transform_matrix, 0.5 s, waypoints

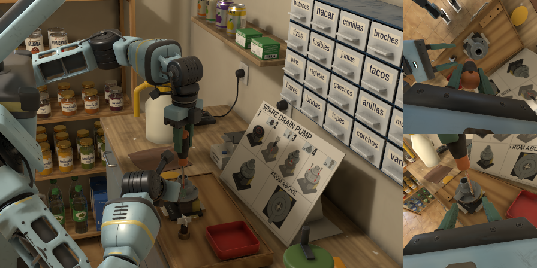R 426 -75 156, 55 65 -53, 76 -65 0, 55. L 469 -34 266, 0 1 -100, 82 58 1, 33. Base. Camera 79 -1225 877, 32 85 -42, 94 -33 3
right matrix: 0.338 0.762 0.553 0.426 0.403 -0.648 0.646 -0.075 0.850 0.004 -0.526 0.156; gripper: 0.055
left matrix: -0.576 0.818 0.002 0.469 0.818 0.576 0.010 -0.034 0.007 0.007 -1.000 0.266; gripper: 0.033
base: 0.000 0.000 0.000

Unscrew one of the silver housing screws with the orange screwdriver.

right matrix: 0.338 0.762 0.552 0.426 0.403 -0.648 0.647 -0.076 0.850 0.004 -0.526 0.156
left matrix: -0.989 -0.149 -0.011 0.469 -0.149 0.989 0.010 -0.037 0.009 0.011 -1.000 0.264; gripper: 0.000
